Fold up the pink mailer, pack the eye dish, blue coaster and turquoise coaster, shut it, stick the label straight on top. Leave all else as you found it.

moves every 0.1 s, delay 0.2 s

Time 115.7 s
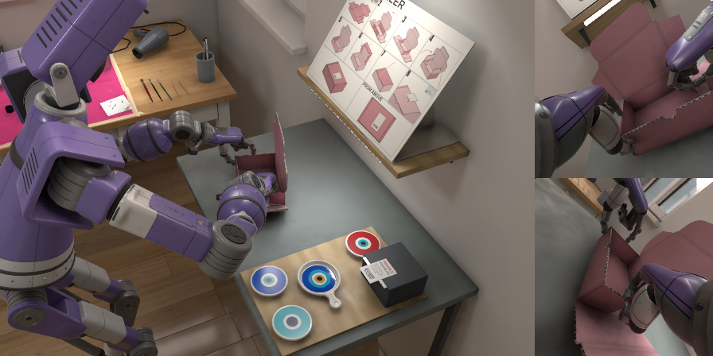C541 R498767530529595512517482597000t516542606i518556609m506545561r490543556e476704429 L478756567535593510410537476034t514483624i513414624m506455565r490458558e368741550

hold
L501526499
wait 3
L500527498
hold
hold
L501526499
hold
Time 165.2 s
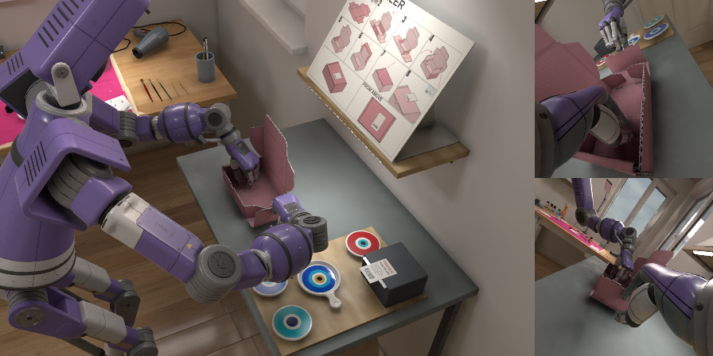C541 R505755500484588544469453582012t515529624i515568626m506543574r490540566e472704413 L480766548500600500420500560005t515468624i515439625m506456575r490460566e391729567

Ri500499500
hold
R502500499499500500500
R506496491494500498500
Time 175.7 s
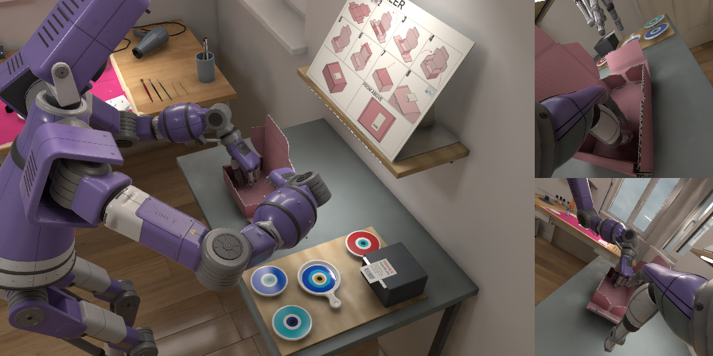C541 R503737500485596524465473590070t515489623i516604624m506543575r490540566e477690412 L481766548500600500420500560005t515468624i516440625m507457575r490460566e391729567

R505504495t500503501i500497501 Li499497501
R505504495501501499500t500506501i500495501
R505504495t500503501i500497501 Lt499504501
R505504494t500511502i500490502m500500498r500500498
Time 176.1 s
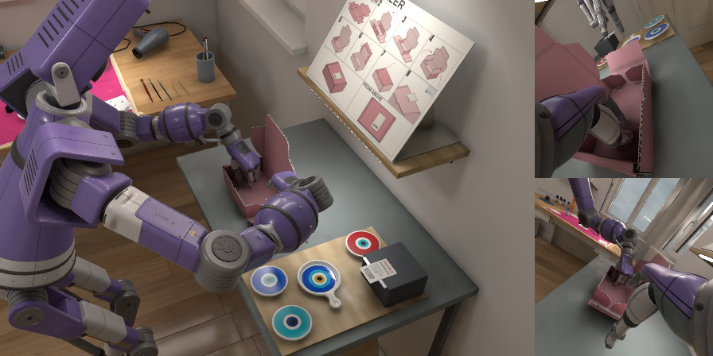C541 R505738498486596525465472589064t515493625i515600625m506543574r490541566e476691411 L481766548500600499420501560005t515468624i516440626m507457575r490460566e391729567

R505504494501500500500t500502500i500496500m500501500r501500500
R505504495i500498499m500500501 Li499496500
R505504495501500499500t500498498i500501498m500500501r500500501 Lt499503501
R505504495t500501499i500498499
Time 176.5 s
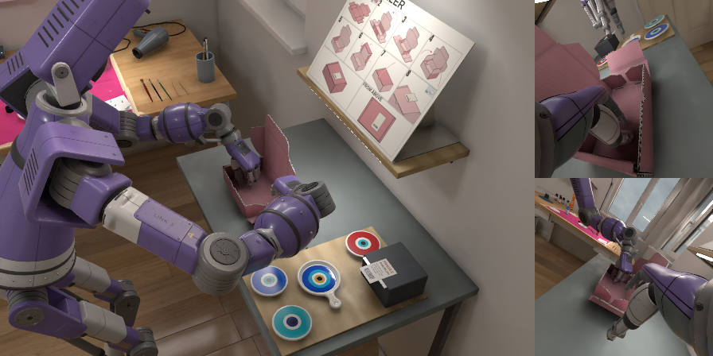C541 R506740496487596526466471589055t515499625i515594626m506544574r490540565e476692410 L481766548501600499420501560005t515468624i516440625m507457575r490460566e391729567

R505504494t500503499i500495500 Li499496501
R505504494501501500500t500505500i500494500
R505504495t499505500
R505505495501500499500t499506500i499495500
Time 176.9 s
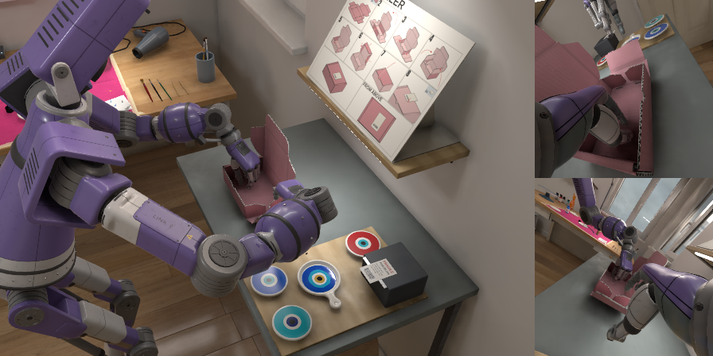C541 R508741493488595527466470589051t516501624i515590625m506544574r490540566e475692409 L480766548500600500420500560005t515467624i515439625m507457575r490460566e391729567

R505504495t500505500
R504506497501500500500t500505500i500495500
R502508500t500505500
R500511503501500501500t500504500i500495500
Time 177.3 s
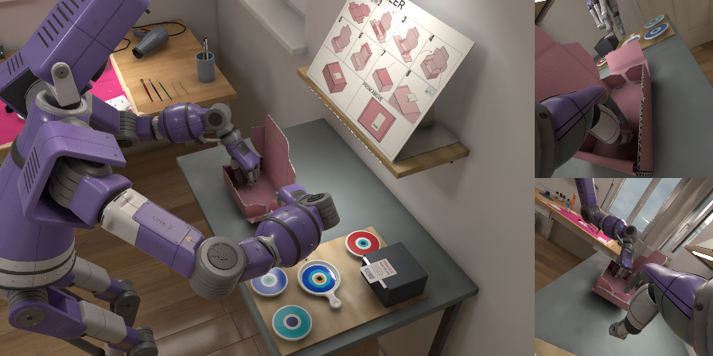C541 R510743491489595529466469589042t515507624i515585625m506544574r490540566e474693408 L481766548500600500420500560005t515467624i515439625m507457575r490460566e391729567

R500511504t500504500 Lt500505501
R500511504501500500500t500504500i500495500
R500510504502500500500i500496500 Li499496501
R499511504t500504500i500495500
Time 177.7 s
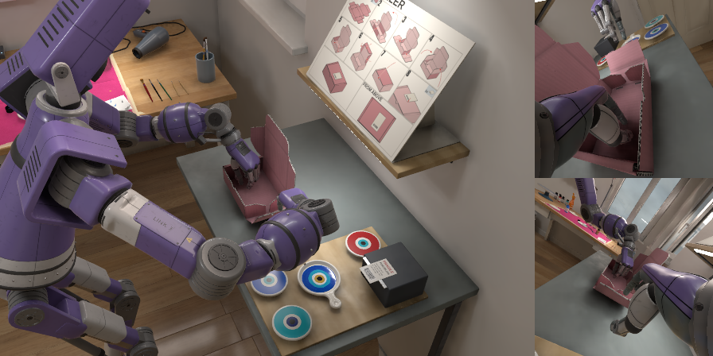C541 R509747492488595530466468588034t515512624i515579625m506544574r490540566e474695410 L481766548500600500420500560005t515468624i515439625m507457575r490460566e391729567

R499511504501500501500t500504500i500496500
R499511504501500501500t500504500i500495500
R500511503t500504500i500496500 Li499495501
R500511503501500500500t500504500i500495500
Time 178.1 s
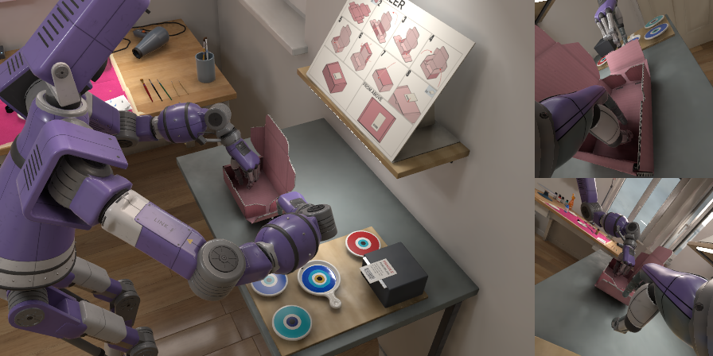C541 R509751494487594532466465588027t515517624i515574625m506543574r490540566e474698411 L481766548500600500420500560005t515468624i515439625m507457575r490460566e391729567

R500510504502500500500t500505500i500496500e500503503
R500510504t500504500i500495500
R500511504501500501500t500504500
R497511510501500501500t500504500
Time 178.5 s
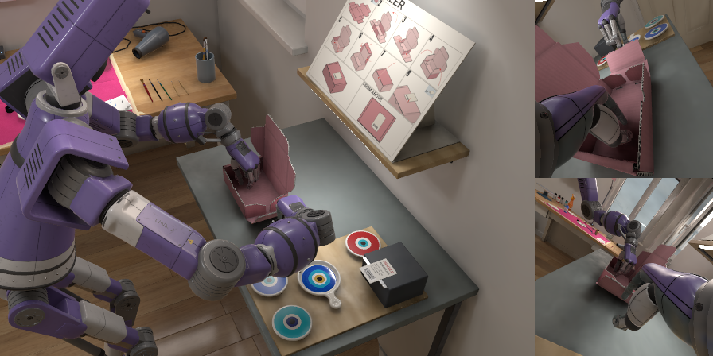C541 R508755495487593534466464587019t515522624i515568625m506543574r490540566e474700413 L481766548500600500420500560005t515468624i515439625m507457575r490460566e391729567

R493509518502499501500t500504500i499500500
R491505524503499502500t500505500i499499500
R490498525505499502500t500504499i500498499
R491493524505499502500t501509498i502491498m500500497r500500498
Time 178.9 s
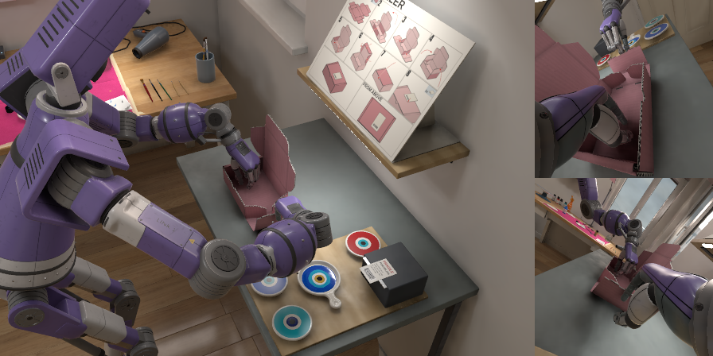C541 R506757500485592537466460585013t515526624i515564625m506543574r490540566e473703417 L481766548500600500420500560005t515468624i515439625m507457575r490460566e391729567

R491490523505500502500t501515496i502486496r500500497
R491490523506500503500t501513496m500500497 Li499494501
R492492522506500503500t500508498i500497500m500500497r500500497e501503508 Lt500504501
R493497520505500502500t499491503i497516505m500500502r500500503 Li499494502
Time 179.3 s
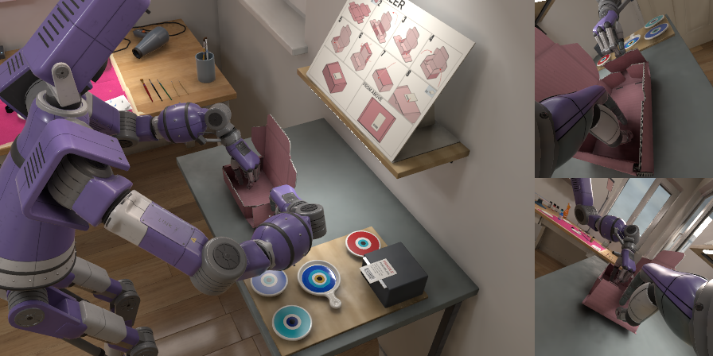C541 R502753510482588544467452582000t516538622i517550621m506543571r490541563e473705420 L481766548500600500420500560005t515468624i515439625m507457575r490460566e391729567

R494500518503500501500i497515505m500500502
R493504517500500500500i498514503m500499503
R495507515495500498500t500496501i499504501m500500502
R495509513490500496500t500498500i500501500
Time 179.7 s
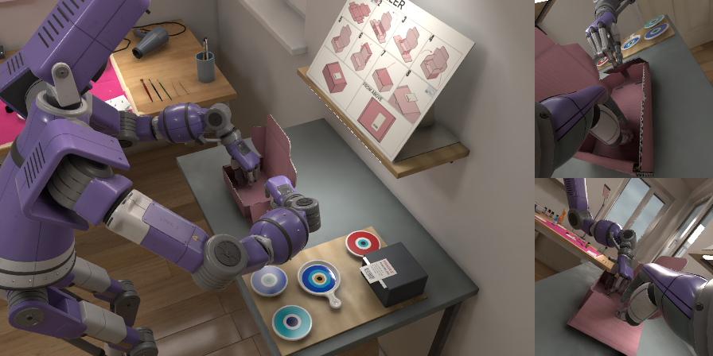C541 R499753517480586548468449579008t515530624i515564626m506543573r490540566e474706423 L481766548501600499420501560005t515468624i515440626m507457575r490460566e391729567

R496511510485500494500 Li499493501
R496513508482500493500i500499500
R496515508482500493500t499497501
R496517508482500493500e511484516 Li499493501
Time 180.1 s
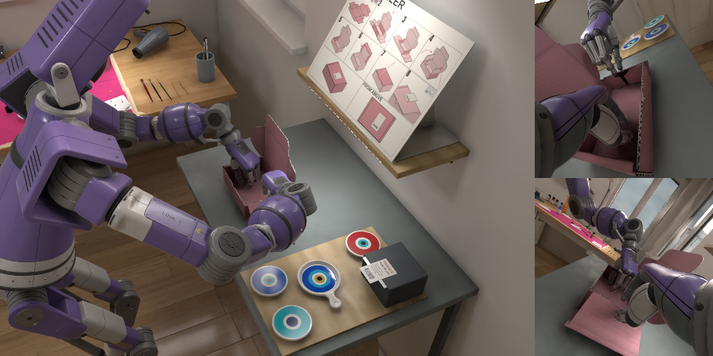C541 R498754520488594531465467587008t516531623i515565626m506543574r490541566e477701426 L481766548501600500420501560005t515468624i515439625m507457575r490460566e391729567

R496520507482499493500t499497502
R499513506487500495500t500499501
R501504502494500497500t500502500
R501501500498500499500
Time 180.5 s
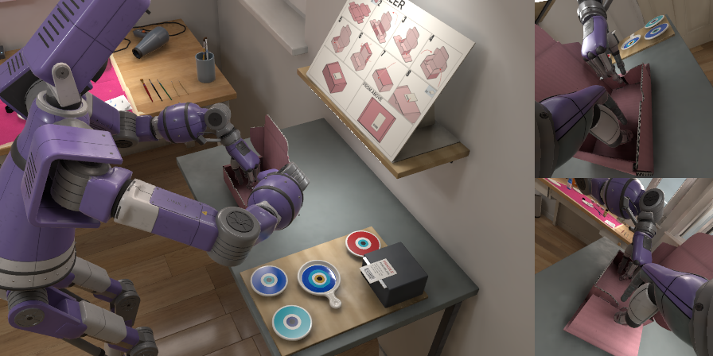C541 R497759522496600508462491592014t515525625i515564626m506543574r490541566e481695433 L480766548500600499420501560005t515467624i516439625m507457575r490460566e391729567

R501501500t500503499
Rt500503499
Rt500504499
R502496498502501501500
R502489494505502502500 Li499493502
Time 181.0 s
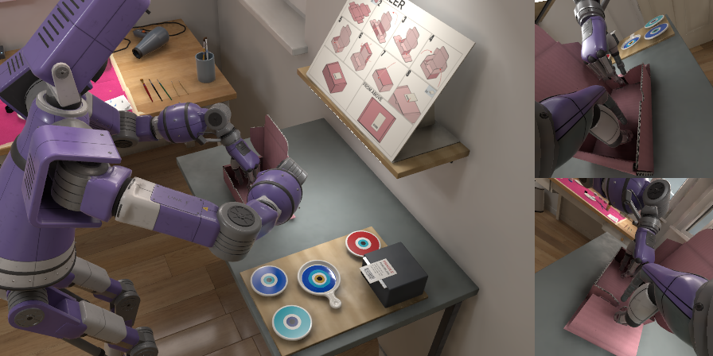C541 R497759522497600506462494592012t515527625i515564626m506543574r490541566e481695433 L480766548500600500420500560005t515467624i515439625m507457575r490460566e391729567

R503483490507502503500t500503500
R504481487508501503500t501502500
R505478485506500503500t501497500i500504499
R504475485505500502500t501498500i500501500
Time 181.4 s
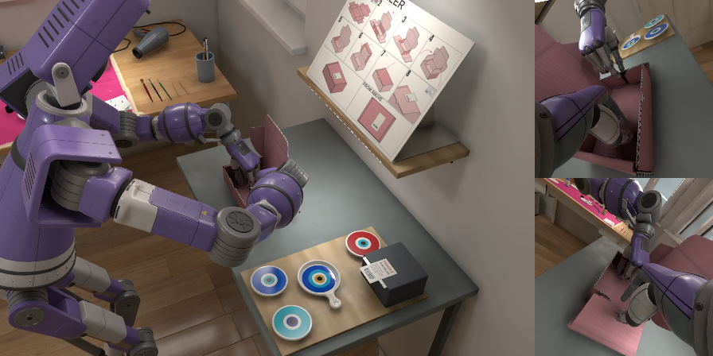C541 R497754519495599513464486592008t514531624i515564626m506543574r490541566e480694426 L481766548500600499420501560005t515468624i516439625m507457575r490460566e391729567

R504468487502500501500t501495500i500504500e501484484
R503463490498500500500t500493500i500506500e504478488
R503468494e504480494
R501486497
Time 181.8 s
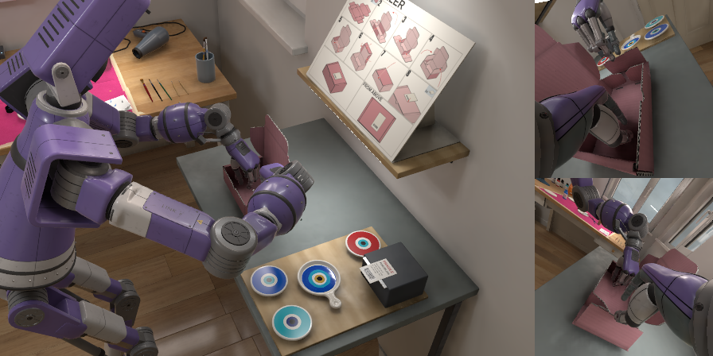C541 R499742513493598518465480592014t515527624i515567626m506544574r490541566e480688419 L481766548501600499420501560005t515468624i516439625m507457575r490460566e390729567

R502497499499500500500 Li498492501
R501502500
hold
Li498492502
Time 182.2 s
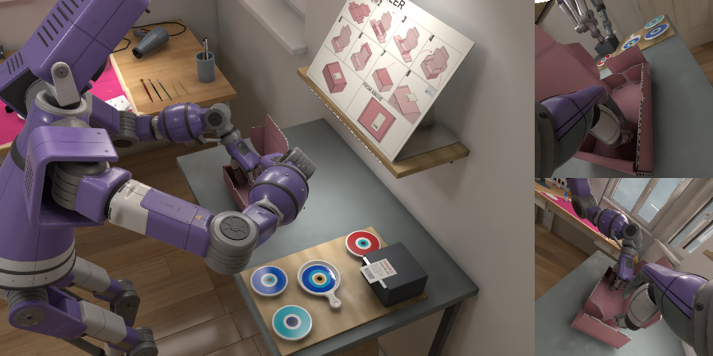C541 R499736512494599516465483592021t515522624i515572625m506544574r490541566e481686418 L480766548501600499420501560005t515468624i515439625m507457575r490460566e390729567

Rt500498500i500502500m500500501
Rt500491502i501510502m499499511r500499505
Rt500479501i502521501m498513534r499502528
Rt501475500i503528499m497543547r498531552
Rt500476497i503519498m498554537r498559548
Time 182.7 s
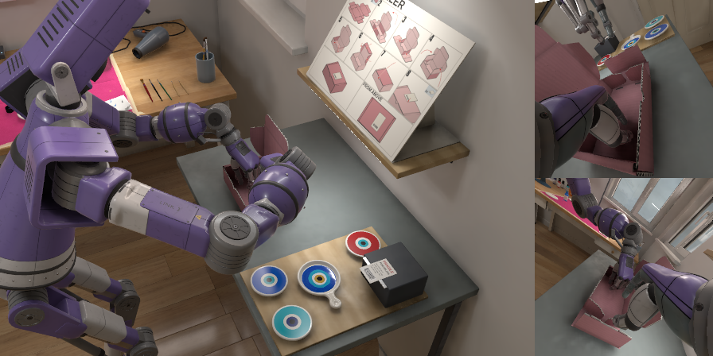C541 R499736512494599516465483592029t515516625i516579627m506542581r490540569e481686418 L481766548501600499420501560005t515468624i515439626m507457575r490460566e390729567

Rt500484497i504513497m500545516r499557526
Rt500492498m501522502r499537504
Rm500513499r500517498 Li498491501
hold
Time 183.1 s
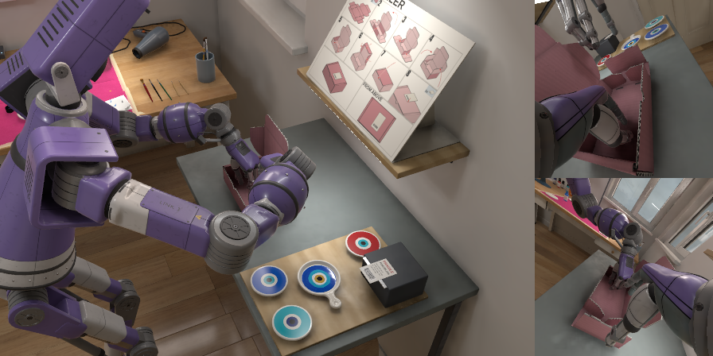C541 R499736512494599516465483592096t515489623i520604625m504597626r488595623e481686418 L481766548501600499420501560005t515468624i515439626m507457575r490460566e390729567

Rm500505500
Lt500504502
hold
hold
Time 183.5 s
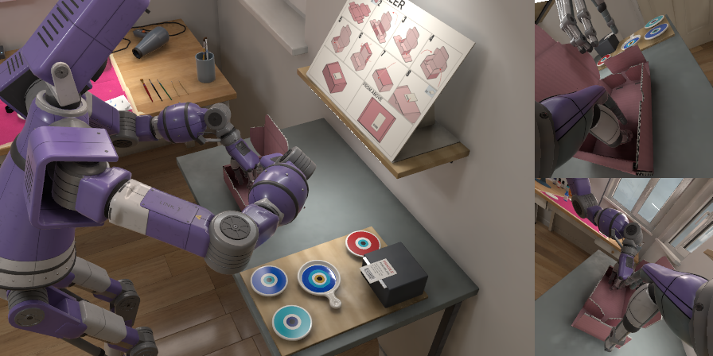C541 R499736512494599516465483592096t515488623i521606624m504607625r488607622e481686418 L480766548500600500420501560005t515467624i515438625m507456575r490460566e390729567

hold
Li499495501
Li499496501
Lt499505500
Li499497501
Li499497501
Li499497501
Li499497501
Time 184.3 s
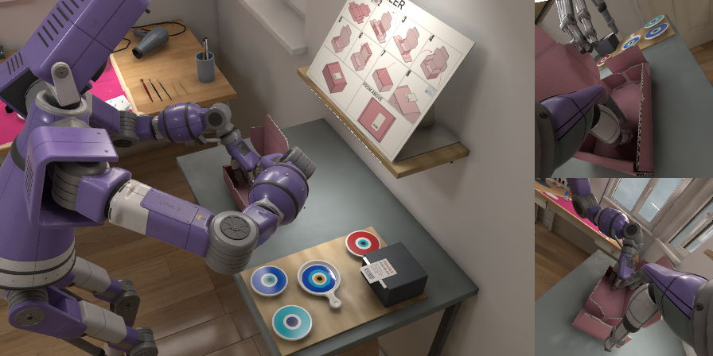C541 R499736512494599516465483592096t515488623i521606624m504607625r488607622e481686418 L481766548501600499420501560007t515468624i515437626m507457575r490460566e391729567

hold
Li499497501
hold
Lt499502501i499498500
Rt500503501i500497501m500497500r500498500
R501502500t500502501r500497500
R502504499500500501500t500504501i500497501m500499500r500499500 Lt499502500
R502505498t500504501i500496501m500496500r500496500
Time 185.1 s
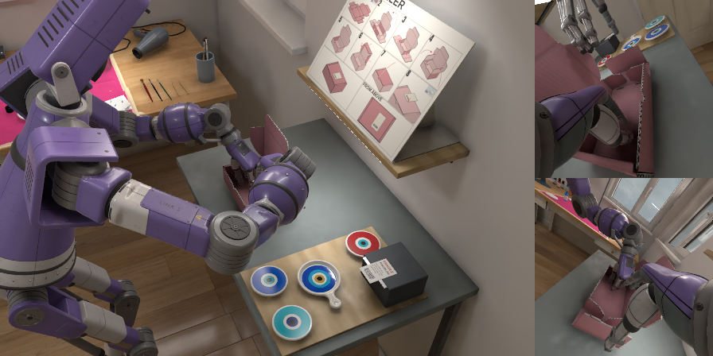C541 R499736512494599516465483592096t515489623i521605624m504605625r488606622e481686418 L481766548501600499420501560007t515468625i515437626m507456575r490460566e390729567

R502506498t500505501i500494501m500497500r500494500 Li499500500
R502506498499499501500t500503500i500496500r500498500
R502506498t500503500i500499500r500496500 Lt499501501
R502505498t500508502i500496501m500496500r500495500 Lt499500501
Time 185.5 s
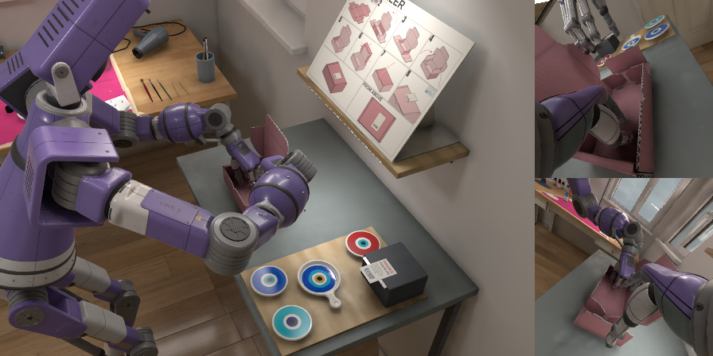C541 R499738511493598516465483592091t515494625i521599626m504601625r488600622e480687418 L481766548501600499420501560007t515469624i515437626m507456575r490460566e390729567

R502505498t500499500i500497500m500497500r500498500 Li500501500
R502505498500500501500t500503500i500496500m500495500r500495500 Lt499500500
R502506498t500504499i500498499m500495500r500495500
R502506498t500506499i500496500m500495500 Li500502499
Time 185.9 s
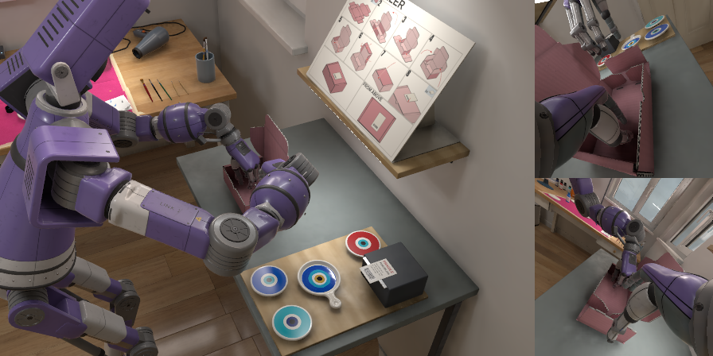C541 R500740510492599515464483592084t515497625i521595626m504598625r488597622e480688418 L481766548501600499420501560007t515468625i515437626m507456575r490460566e391729567

R502506498t500505499i500496500m500495500r500495500
R502505498499500501500t500502499i500495500m500495500r500495500 Li500503499
R502505498t500503500i500496500m500495500r500495500
R502505498t500504500i500496500m500495500r500495500
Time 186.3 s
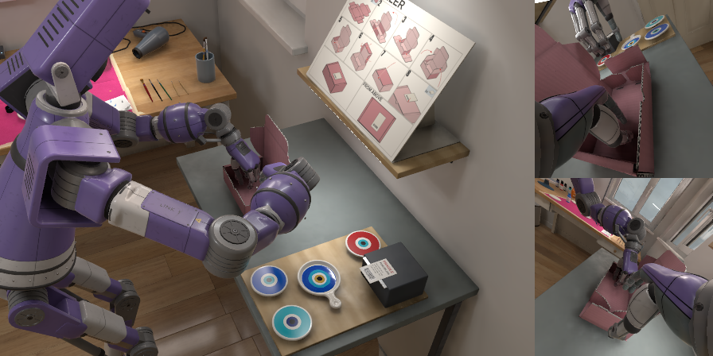C541 R500742509491598515464483592072t515504625i521591626m504592625r488590622e480689418 L481766548501600499420501560007t515468624i515437625m507456575r490460566e391729567

R502506498500500501500t500505500i500495500m500495500r500495500 Li500504500
R502505498i500495500m500495500r500495500 Lt499499500
R501506498t500504500i500495500m500495500r500496500 Li501505499
R502506498t500504500i500495500m500495500r500495500
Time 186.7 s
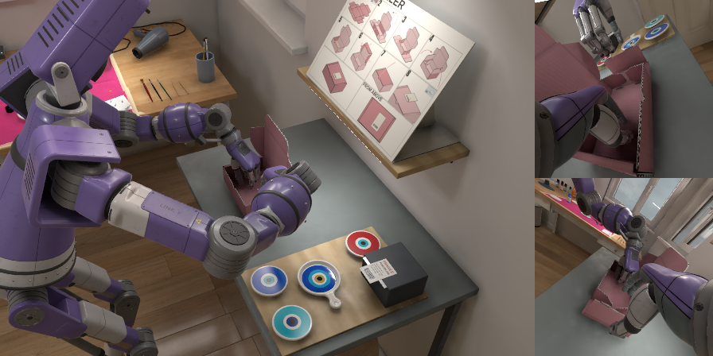C541 R501744507490598515464483592062t515509625i521585625m504586625r488584622e480690418 L481766548501600499420501560007t515469624i515437626m507457575r490460566e391729567

R502506498499500501500t500505500i500495500m500495500r500496500
R502505498i500495500m500495500r500495500 Lt499499500
R502505498t500504500i500495500m500495500 Li500501500
R502512499t500504500m500495500
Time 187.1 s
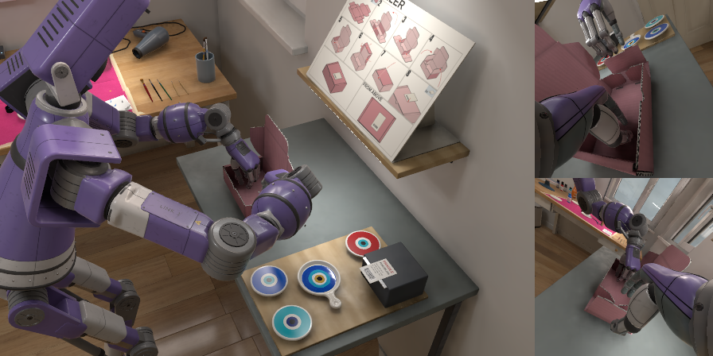C541 R501746506489598514465483592051t515513624i521579625m504580625r488578622e479690418 L480766548500600500420500560004t515467624i516441625m507457575r490460566e391729567

R501523501t500504500 Li499500500
R500531502t500504500i500497500m500499500
R499532502501500501500t500510498i500494499m500498499 Li499499501
R499525505502500501500t500502500i500499500m500499500e498512507
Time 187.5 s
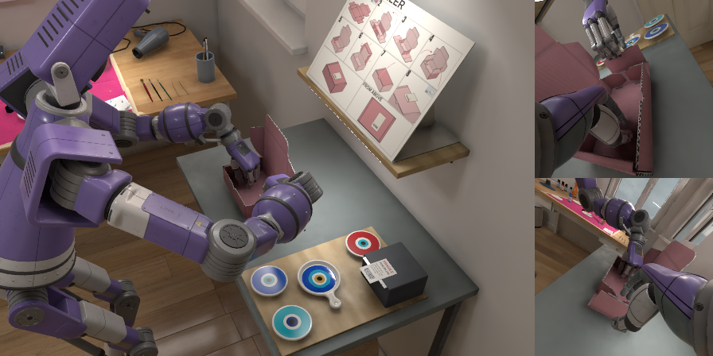C541 R501752506489598514464483592042t515518624i521575625m504574625r488576622e478694420 L480766548500600500420500560004t515467624i516441625m507457575r490460566e391729567

R497516509504500502500t500499500i500502500m499500500e499509507 Li499498501
R496507513505500501500
R495502514504500501500m500501500 Li499496501
R495499514502500501500
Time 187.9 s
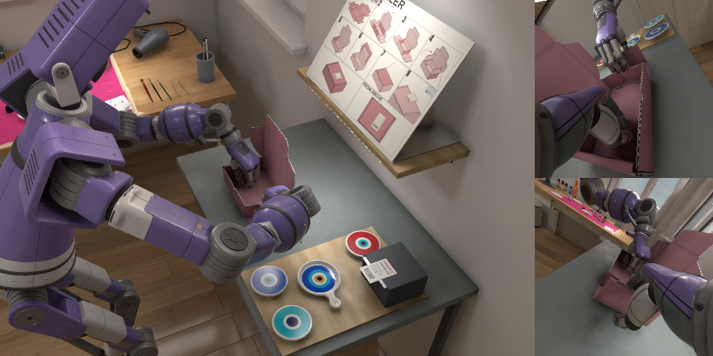C541 R500761509487598518465479591037t515521624i521573625m504574625r488575622e478699422 L481766548500600500420500560004t515468624i516442625m507457575r490460566e391729567

R495498513501500501500r499500500 Li499495501
R495496513502500501500 Lt500500501
R495495514504500502500t500504500 Li499494501
R494494515506500503500t500508500i500498500r500495500 Li499494501
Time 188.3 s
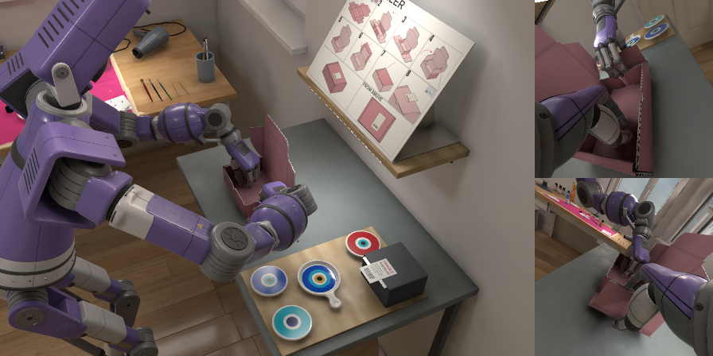C541 R498760513486597521465476591044t515515624i521573625m504574625r488575621e478700424 L480766548500600500420500560004t515467624i516442625m507457575r490460566e391729567

R494494515507499503500t500516499i500495500m500498500r500494500 Li499494501
R494495513508499503500t500517499i500497500 Li499494500
R496498509509499504500 Lt500501500
R500496504510500504500t501506499i500501500m500501500r500501500 Lt500502500
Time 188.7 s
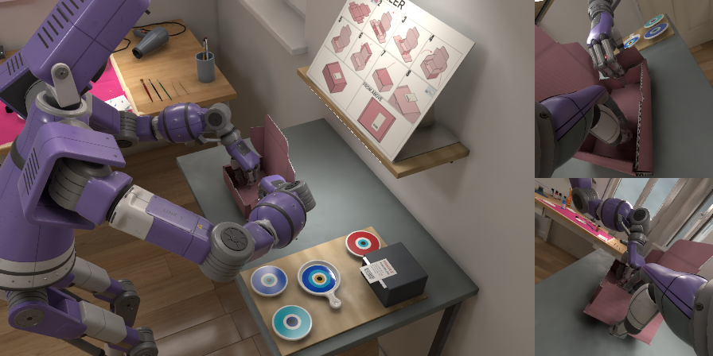C541 R496756518484595528466468588042t515515625i521570625m504573625r487570621e477701426 L480766548500600500420500560004t514467625i515439625m507457575r490460566e391729567

R500497502509500504500t500504500i500501500r500503500 Li499497501
R500497502509500504500t500497500i500508500m500507500r500510500 Lt500503501
R500496502509500504500t500499500i500506500m500505500r500508500 Li499497501
R501496502509500503500t500496500i500507500m500505500r500508500 Lt500503501i499497501
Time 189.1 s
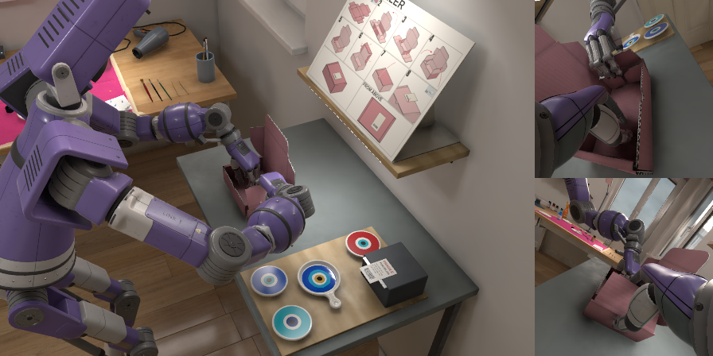C541 R495755520479590539467456584041t515518624i521572625m504574625r487571621e475705425 L480766549500600500420500560005t515467624i515438625m507457575r490460566e391729567

R501496501508500503500t500499500m500503500
R500496501508500503500t500495500i500505500m500505500r500505500e497505500
R500496502508500504500i500502500m500503500r500503500e497505501
R500496502509500504500t501495499i500505500m500505500r500505500e496506502 Li499497502
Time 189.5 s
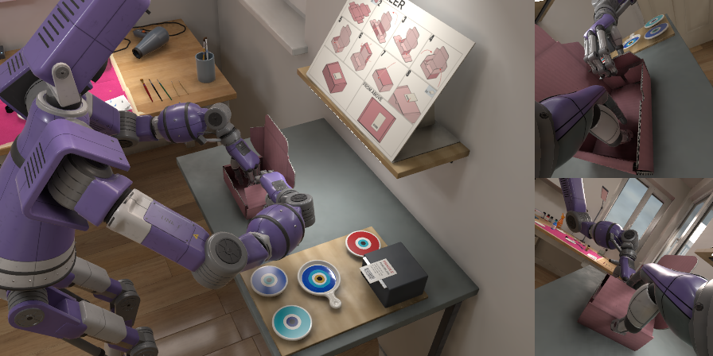C541 R495752521475583550470445578054t515511625i521580625m504580625r487581622e473708425 L480766548500600500420500560005t515467624i515438625m507457575r490460566e391729567

R500497502508500504500t501493499i500507500m500507500r500507500 Lt499503501
R501498502506500502500 Li499497501
R501499501503500501500
hold
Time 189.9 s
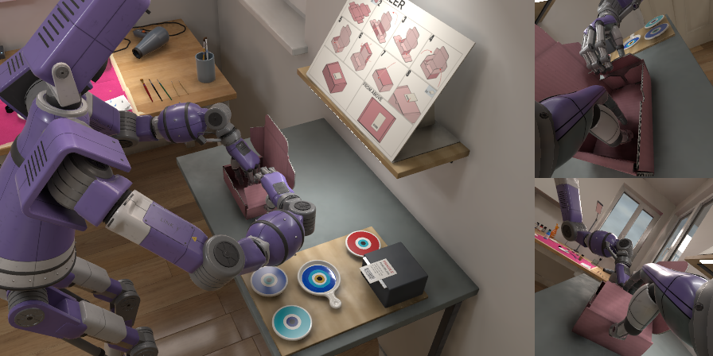C541 R494750522471575559473434570070t515502624i521587625m504587625r487587622e471711426 L481766548501600499420501560005t515468625i515440626m507457575r490460566e391729567

Rt500501501
Rt500502501 Li499496501
Rt500504501
Rt500505500
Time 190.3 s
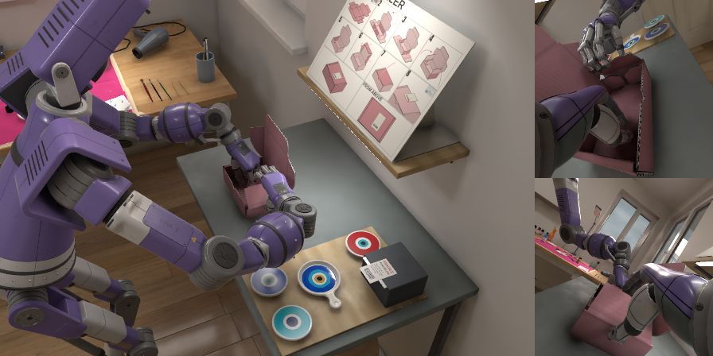C541 R494750522471574560473433569074t515500624i521589625m504589625r487589622e471711426 L481766548500600500420501560005t515468625i515439626m507457575r490460566e391729567

R500503503t500505500 Lt499503500
R498504506t500502500m500499500r500499500
R498504507t500503500i500499500r500495500
R499503504t500507501i500496500m500498500r500494500 Li499495501
